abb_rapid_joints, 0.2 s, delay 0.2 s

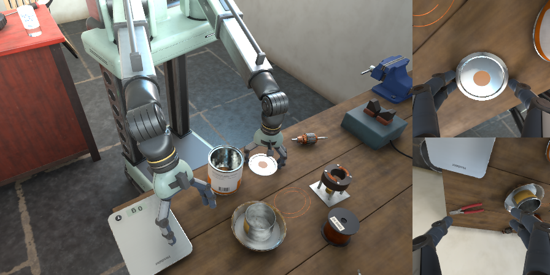R joints 28 91 228 15 -71 -128, 725 -463 192, 42 5 -91, -12 99 0, 103, tips 0 -61 146, 12 60 146, -12 59 147. L joints -23 77 234 -1 -77 63, 640 -75 16, 1 1 -100, -77 -64 -1, 93, tips 0 57 145, 12 -53 146, -12 -52 146. Torso joints 715. Camera 998 -672 776, -53 49 -70, 67 74 1
T_ROB_R: MoveAbsJ [28.0,90.8,228.0,14.8,-70.5,-127.7], vmax, fine, tool0;
T_ROB_R: g_MoveTo 103.1;
T_ROB_R: Set_thumb [0.0,-60.7,145.6];
T_ROB_R: Set_index [11.5,59.6,146.2];
T_ROB_R: Set_middle [-11.5,59.3,146.5];
T_ROB_L: MoveAbsJ [-22.8,77.3,233.9,-0.7,-77.1,62.9], vmax, fine, tool0;
T_ROB_L: g_MoveTo 92.9;
T_ROB_L: Set_thumb [0.0,57.3,144.9];
T_ROB_L: Set_index [11.5,-53.0,146.2];
T_ROB_L: Set_middle [-11.5,-52.2,146.3];
Set_torso [714.8];

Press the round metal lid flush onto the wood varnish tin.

T_ROB_R: Set_index [11.5,59.2,146.3];
T_ROB_R: Set_middle [-11.5,59.6,146.5];
T_ROB_L: MoveAbsJ [-22.9,77.3,233.0,-1.1,-77.0,63.1], vmax, fine, tool0;
T_ROB_L: g_MoveTo 81.6;
T_ROB_L: Set_thumb [0.0,51.3,145.7];
T_ROB_L: Set_index [11.5,-43.5,146.4];
T_ROB_L: Set_middle [-11.5,-43.5,146.4];
